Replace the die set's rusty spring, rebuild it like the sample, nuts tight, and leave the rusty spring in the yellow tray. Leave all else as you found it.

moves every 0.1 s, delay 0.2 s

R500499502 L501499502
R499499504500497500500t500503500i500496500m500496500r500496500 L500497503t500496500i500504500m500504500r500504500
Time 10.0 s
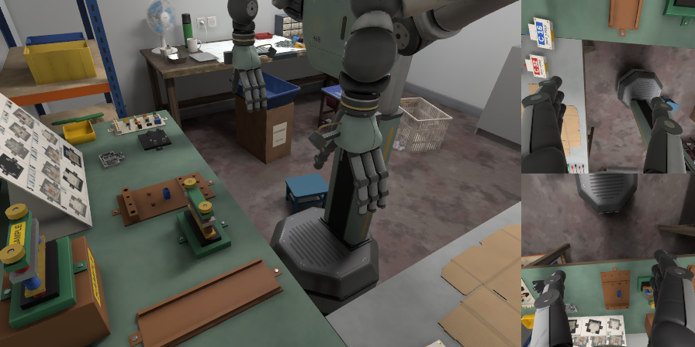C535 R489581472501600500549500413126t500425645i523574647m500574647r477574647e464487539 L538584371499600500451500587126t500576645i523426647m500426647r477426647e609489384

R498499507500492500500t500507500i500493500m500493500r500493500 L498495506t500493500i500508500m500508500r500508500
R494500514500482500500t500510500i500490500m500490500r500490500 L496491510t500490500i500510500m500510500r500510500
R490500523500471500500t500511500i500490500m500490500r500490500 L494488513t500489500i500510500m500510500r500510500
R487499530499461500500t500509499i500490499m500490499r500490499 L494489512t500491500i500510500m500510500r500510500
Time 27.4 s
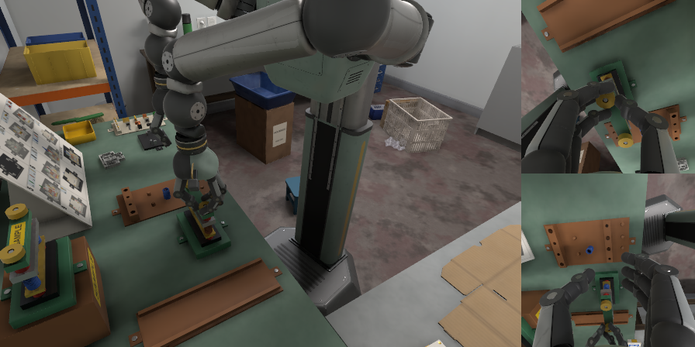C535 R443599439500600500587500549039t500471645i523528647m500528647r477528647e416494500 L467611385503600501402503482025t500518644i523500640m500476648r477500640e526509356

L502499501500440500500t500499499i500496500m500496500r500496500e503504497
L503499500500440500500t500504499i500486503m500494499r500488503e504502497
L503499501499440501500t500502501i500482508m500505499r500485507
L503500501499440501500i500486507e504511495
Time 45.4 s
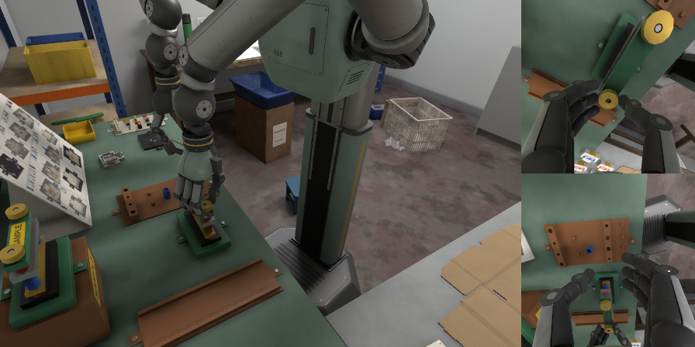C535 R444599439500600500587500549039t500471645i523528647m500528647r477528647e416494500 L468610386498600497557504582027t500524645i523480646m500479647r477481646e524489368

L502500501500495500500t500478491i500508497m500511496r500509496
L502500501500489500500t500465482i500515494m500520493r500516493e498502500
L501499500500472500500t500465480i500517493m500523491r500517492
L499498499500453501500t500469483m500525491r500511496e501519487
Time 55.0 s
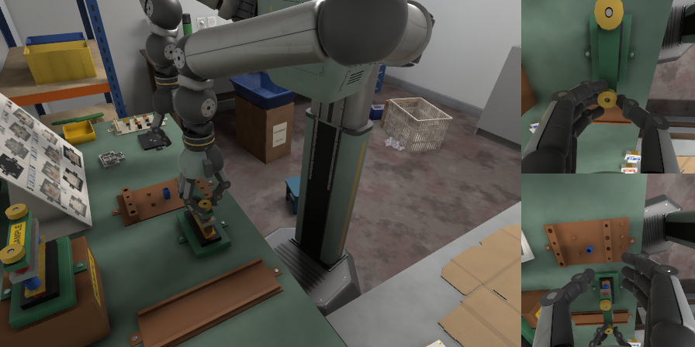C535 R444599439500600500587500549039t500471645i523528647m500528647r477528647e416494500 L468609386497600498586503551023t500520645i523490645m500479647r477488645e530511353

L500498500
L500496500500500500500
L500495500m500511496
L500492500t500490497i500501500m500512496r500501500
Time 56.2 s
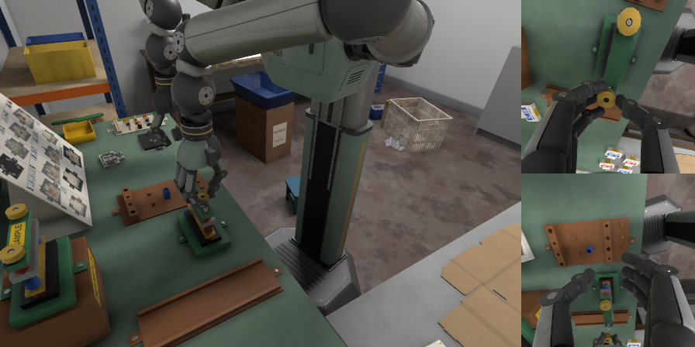C535 R444599439500600500587500549039t500471645i523528647m500528647r477528647e416494500 L468604385497600498577503563024t500519645i523490645m500478647r477488645e530505355

R502499498500505500500 L504500497500501500500i500499500m500511497r500499500
R503500495500513500500 L508500491500502500500t500493498
R506501489500525500500 L514501481500505500500i500501500r500501500
R508501483500538500500 L520502470500507500500
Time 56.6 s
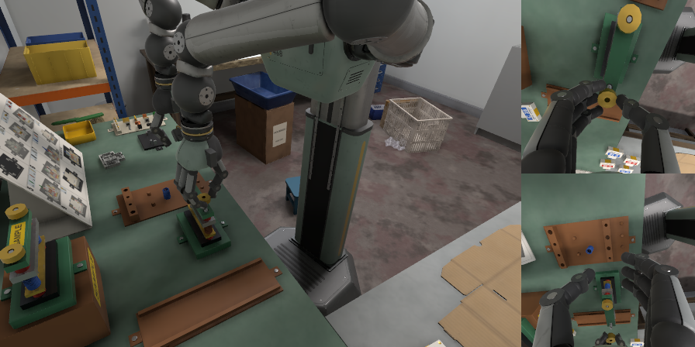C535 R444599439500600500590500544039t500471645i523528647m500528647r477528647e416494500 L469604384498600498578503563024t500521645i523488646m500479647r477486646e531505355

R509500478500547501500e504506477 L527503460500509500500
R510501476500552501500e505506475 L532503454500511500500e540501485
R511501475499555500500e505509475 L534503452500512500500t500494498i500499500m500509497r500499500e541501487
R511501476499555500500e505511476 L533503452500512500500t500495499e539502490
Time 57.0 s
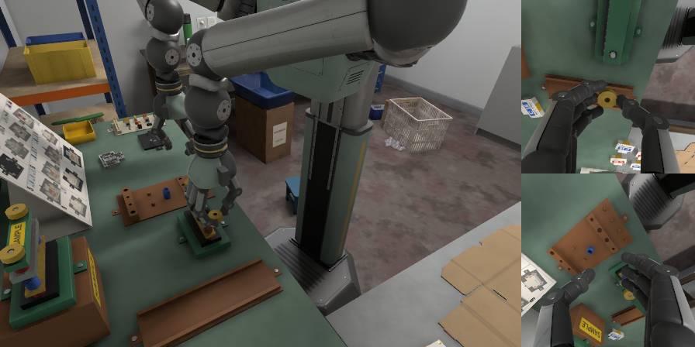C535 R447599431500600500599500486039t500471645i523528647m500528647r477528647e417497492 L478605370497600498585503553024t500520645i523489646m500479647r477487646e542506349

R510501477499555500500e506512476 L532503452500512500500m500508498e537504492
R509502477499554500500e507511476 L531503453500512500500m500509498e533504495
R509502477500554500500e511502476 L531506454500512500500m500509497
R510501477500553500500e512501477 L530510455500511500500m500508497
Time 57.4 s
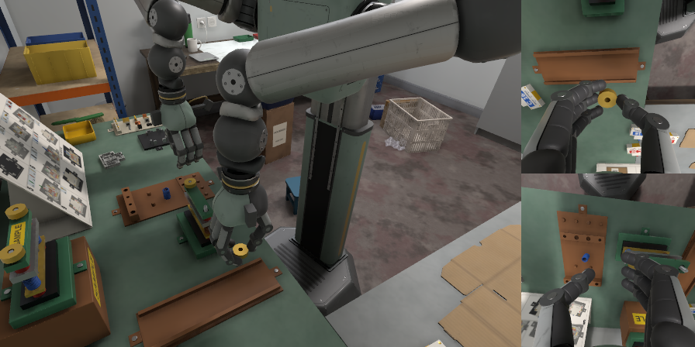C535 R451600420500600500556500417039t500471645i523528647m500528647r477528647e419500482 L492607348496600499593504537024t500521646i523488646m500479647r477486646e561507344

R508500480499546501500e509506481 L524523464499509500500t500496498i500499500m500508498r500499500
R506501485499537501500e505510485 L517537476499507499500m500507498e505528495
R503500490499527500500e503508490 L508544488e498534494
R502500495499516500500e502505494 L503544497500501500500t500494498i500501500m500509497r500501500e494533495
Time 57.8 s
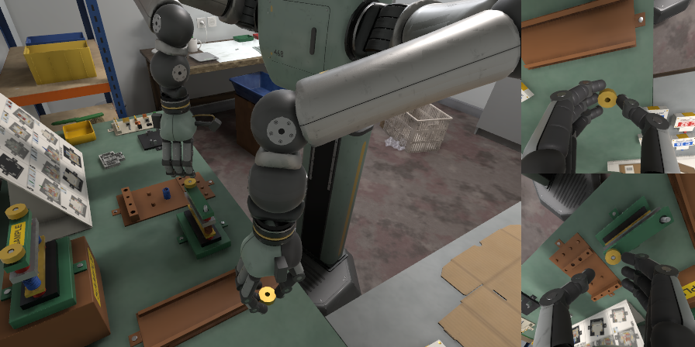C535 R455601409500600501487500401039t500471645i523528647m500528647r477528647e423502472 L504616330496600500597504523024t500521645i523487646m500479647r477486646e572510342

R502500499500507500500e502502496 L500537502t500490497i500503499m500511496r500503499
R501499501500503500500 L500529502t500487496i500505499m500513496r500505499
L500520501i500504499r500504499
L500513502t500489497i500502500m500512497r500502500
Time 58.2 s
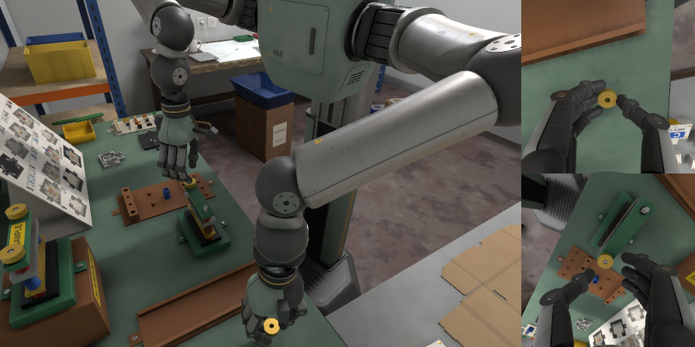C535 R456601407500600501466501406039t500471645i523528647m500528647r477528647e425504469 L505634327497600500598503520023t500520645i523488645m500479647r477487645e571524340

L500509502t500493498i500499500m500511497r500499500
L500507502t500496499i500497501m500510497r500497501
L500504501t500498499i500496501m500509497r500496501
Lt500498499m500508498
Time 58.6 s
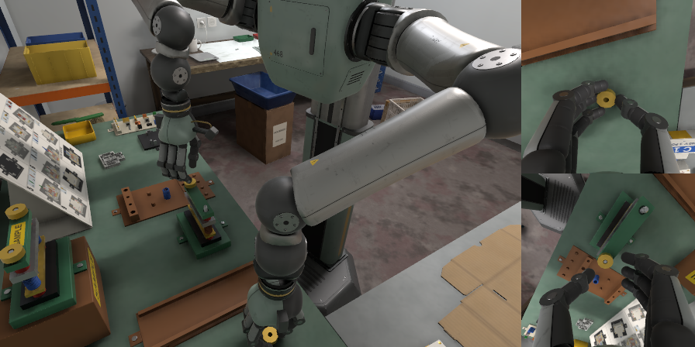C535 R456601407500600500465500406039t500471645i523528647m500528647r477528647e425504469 L505640327497600500598503521023t500518645i523491645m500478648r477489645e569528340

Lt500498499
Lt500497499m500509498
Lt500494498i500501500m500510497r500501500
Lt500491497i500502499m500511497r500502499
R500500502 Lt500490497m500512497
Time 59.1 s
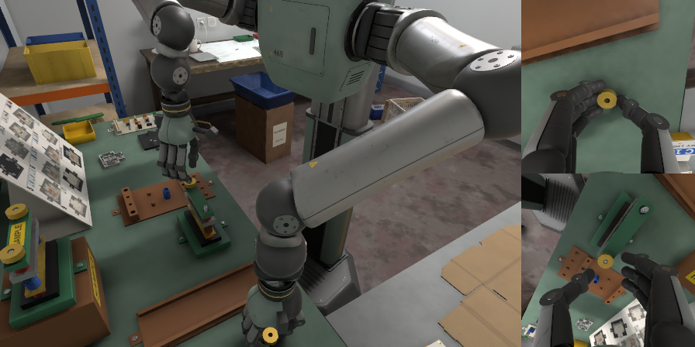C535 R456601407500600500465500406039t500471645i523528647m500528647r477528647e425504469 L505641327497600500598503521023t500520645i523488646m500479647r477486646e569528340

Lr500502499
R499499502 Li500501500
hold
Lt500492498
Lm500510497
R501501501499498500500 Lt500495499m500506498
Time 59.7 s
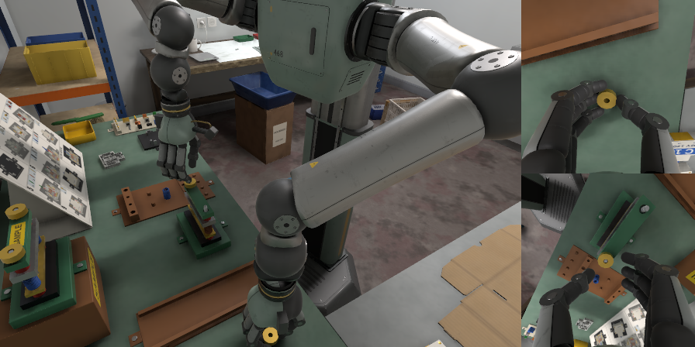C535 R455601407500600500465500406039t500471645i523528647m500528647r477528647e425504469 L505641327497600499598503521023t500519645i523490645m500479647r477488645e569528340

R501504502499494500500 L500500502t500499500m500501500
R501507503498490500500 L500499502t500501500i500499500m500499500r500499500
R502511504497484500500
R502514504497483501500 Lt500501500i500498500r500498500
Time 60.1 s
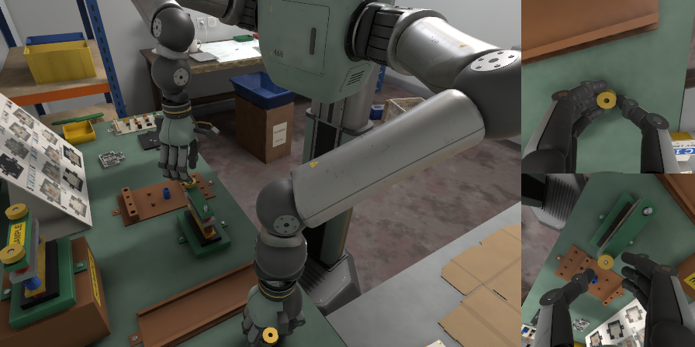C535 R456603407500600499471499404039t500471645i523528647m500528647r477528647e424505470 L505641327497600500598503521024t500519645i523490645m500477647r477488645e569528340

R501514503498490501500 Lt500502500i500498500m500499500r500498500
R501513502500496500500t500502500i500497500m500497500r500497500 L500497501t500503500i500497500r500498500
R501510501500499500500t500506500i500494500m500494500r500494500 L501492501t500507500i500493501m500495500r500493501
R500506502t500509500i500490500m500490500r500490500 L500485501500504500500t500509500i500487501m500493499r500488501
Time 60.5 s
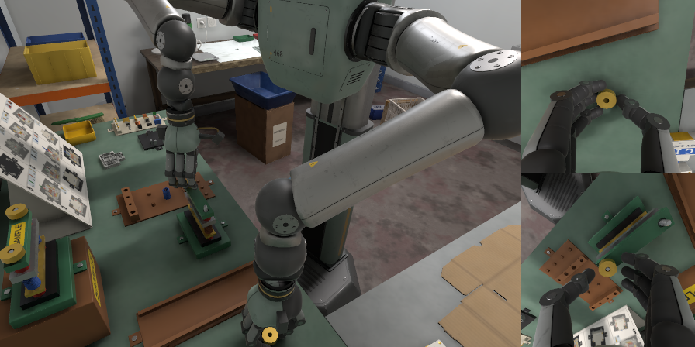C535 R456609408499600496489496401039t500471645i523528647m500528647r477528647e423507470 L505641327497600500598503521027t500521645i523488645m500476648r477486645e569528340

Ri500493500m500493500r500493500 L500479501500511500500t500507500i500487501m500495499r500488501
R500500502t500508498i500496499m500496499r500496499 L501476502500521500500t500504500m500499499
Rt500521491i500490496m500489496r500490496 L500474502500535500500
Rt500533482i500483493m500480492r500483493 L500472501500545500500i500498500m500502500
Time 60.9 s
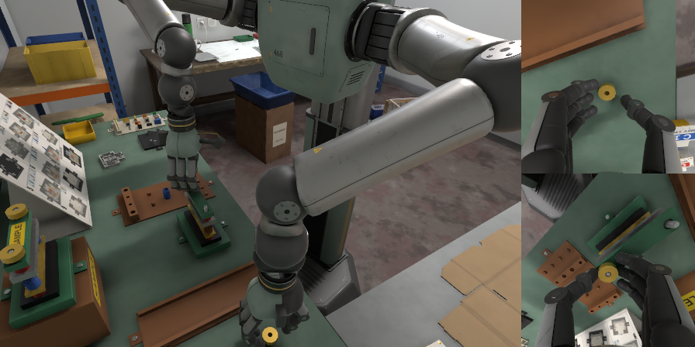C535 R456611408499600496490496401026t500478645i523519647m500521647r477519647e423509470 L505634327496600500600504509040t500529645i523476646m500470647r477475646e570525340

Rt500535479i500483493m500477491r500483493 L500470501500551500500
Rt500534480i500486495m500473490r500486495 L499470503500553499500i500499500
Ri500493498m500470489r500493498 L497472507500553499500
Rt500529484i500497500m500470489r500497500 L494474512500553499500t500503500i500497500m500497500r500497500
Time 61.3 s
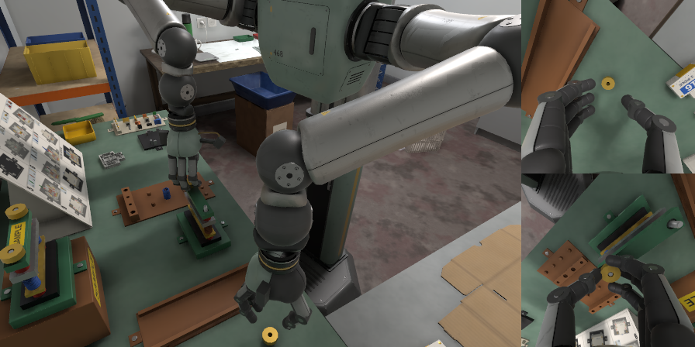C535 R456611409499600496490496401022t500484643i523504640m500524647r477504640e422510470 L505622328497600502582504443040t500529645i523473646m500472647r477473646e573518341

Rt500527485i500501501m500474491r500501501 L490476518501553500500t500506500i500494500m500494500r500493500
Rt500524488i500503502m500476492r500503502 L487478525501553500500t500506500i500494500m500494500e483480505
Rt500521490i500504502m500478493r500505502 L484480531500553499500t500505500i500495500e478477507
Rt500519491i500505502m500479494r500505502 L481482536500553499500e476478508
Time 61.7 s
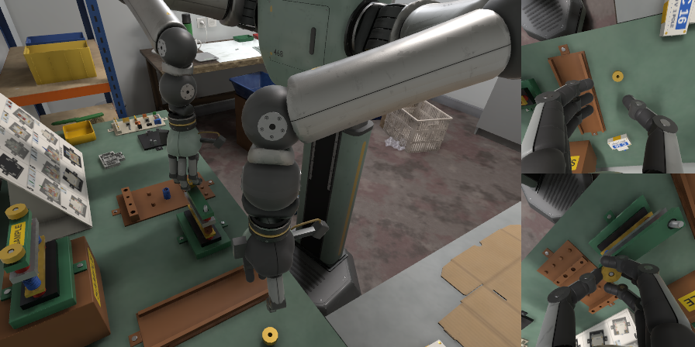C535 R456611409499600496490496401022t500484643i523500640m500524647r477500640e422510470 L502611334499600504516504401046t500532645i523469646m500469647r477469646e570511342

Rt500518492m500478494 L481484538500551500500
Ri500502501m500477492r500503501 L482485536501547500500m500499500
Rm500477493 L484487531501540500500
L488491523500530500500
